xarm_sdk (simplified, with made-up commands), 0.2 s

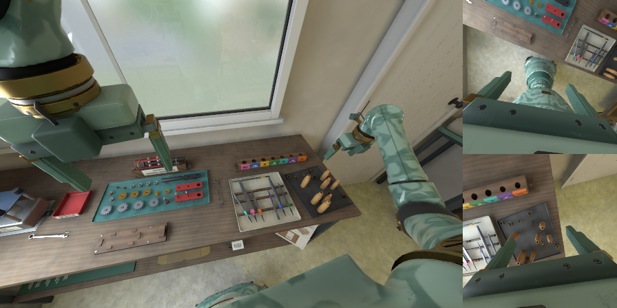R 431 -585 883, 19 -3 -98, -12 -99 1, 101. L 339 86 1156, 1 -1 -100, 0 -100 1, 110. Base. Camera 152 -24 1349, 65 -21 -73, -30 -95 0
right.set_servo_cartesian([431.5, -584.6, 883.3, 179.5, -11.4, -7.0])
right.set_gripper_position(781)
left.set_servo_cartesian([338.6, 86.0, 1156.3, 179.6, -0.4, 0.3])
left.set_gripper_position(850)
base.move(0.0, 0.0, 0.0)

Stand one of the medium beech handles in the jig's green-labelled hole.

right.set_servo_cartesian([430.6, -585.4, 851.8, 180.0, -11.4, -7.6])
right.set_gripper_position(472)
left.set_servo_cartesian([338.7, 86.0, 1156.2, 179.6, -0.4, 0.3])
